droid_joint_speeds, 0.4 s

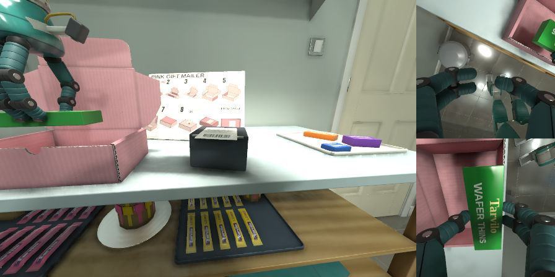R joints 145 27 -103 73 -56 78 89, 511 80 926, -1 0 -100, -93 37 1, 44, tips 0 -30 145, 12 31 146, -12 31 146. L joints 150 97 -103 118 -68 83 -40, 454 277 989, 14 -10 -98, 0 -99 10, 24, tips 0 21 130, 12 -20 131, -12 -20 131. Torso joints 363. Base. Head -28 14. Camera 175 -44 935, 86 -46 -24, -47 -88 0

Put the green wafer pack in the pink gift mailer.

[-0.25, -0.24, -0.05, -0.48, -0.08, -0.02, -0.24, 0.77, 0.000, 0.000, 0.000, 0.000, 0.000, 0.000, 0.000, 0.000, 0.000, 0.00, 0.00, 0.00, 0.00, 0.00, 0.00, 0.00, 0.81, 0.000, 0.000, 0.000, 0.000, 0.000, 0.000, 0.000, 0.000, 0.000, 0.000, 0.000, 0.000, 0.000, 0.00, 0.00]
